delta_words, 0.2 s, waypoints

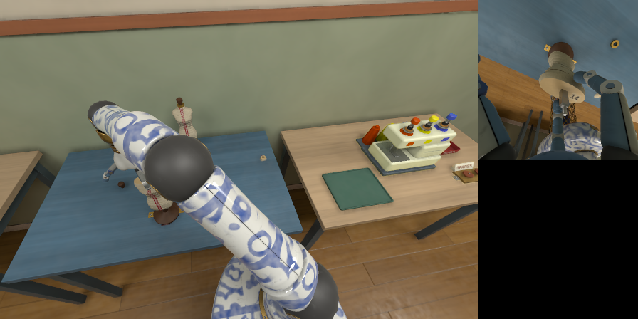R -322 551 395, 0 100 -2, 99 0 15, 108, tips 0 -111 127, 33 18 147, -33 18 147. Base. Camera 803, 0 76 66, 100 0 0

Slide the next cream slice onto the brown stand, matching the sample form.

R left 17 up 18 near 3 ccw 1 open 1t500500500i500501499m499500501 B500500500
